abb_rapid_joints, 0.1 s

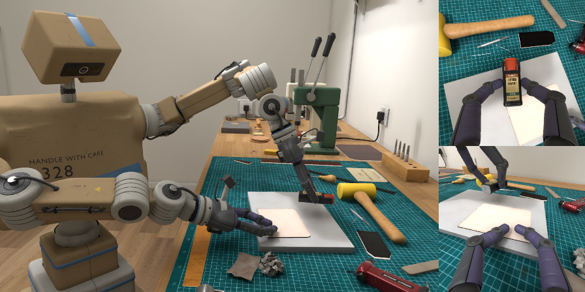R joints 80 -15 -73 47 -24 -5 154, 553 244 29, 41 85 -33, 90 -43 0, 8, tips 0 -12 146, 0 12 147. L joints -48 143 60 84 -74 1 -99, 565 392 67, 47 19 -86, 56 -82 12, 28, tips 0 23 146, 0 -22 147. Torso joints 329. Camera 994 -281 384, -73 63 -25, 65 76 1
T_ROB_R: MoveAbsJ [79.6,-15.1,-72.8,47.2,-23.7,-5.2,154.4], vmax, fine, tool0;
T_ROB_R: g_MoveTo 7.8;
T_ROB_R: Set_thumb [0.0,-12.3,145.9];
T_ROB_R: Set_index [0.0,12.2,146.8];
T_ROB_L: MoveAbsJ [-47.8,143.2,59.7,84.3,-73.7,1.3,-99.5], vmax, fine, tool0;
T_ROB_L: g_MoveTo 28.5;
T_ROB_L: Set_thumb [0.0,22.9,145.7];
T_ROB_L: Set_index [0.0,-22.1,146.6];
Set_torso [328.8];

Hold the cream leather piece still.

T_ROB_R: MoveAbsJ [79.4,-15.2,-72.9,47.0,-23.6,-5.1,154.3], vmax, fine, tool0;
T_ROB_R: g_MoveTo 8.3;
T_ROB_R: Set_thumb [0.0,-12.6,146.1];
T_ROB_R: Set_index [0.0,12.5,146.3];
T_ROB_L: MoveAbsJ [-46.9,144.3,59.6,86.3,-73.4,2.1,-98.1], vmax, fine, tool0;
T_ROB_L: g_MoveTo 13.2;
T_ROB_L: Set_thumb [0.0,15.0,143.5];
T_ROB_L: Set_index [0.0,-11.2,143.2];
